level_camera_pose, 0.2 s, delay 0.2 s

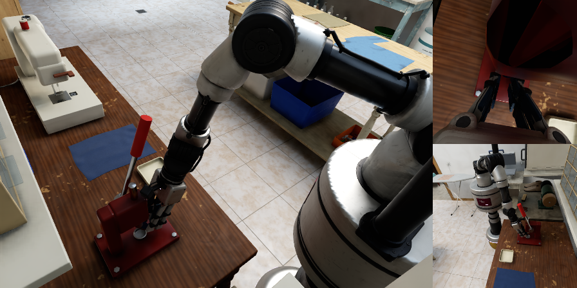R -108 722 433, -32 92 -25, -61 0 79, 23. Camera 785, 7 69 72, 99 -10 0
R473681358468592475439500579023

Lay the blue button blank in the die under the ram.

R471684357468591475439500579019
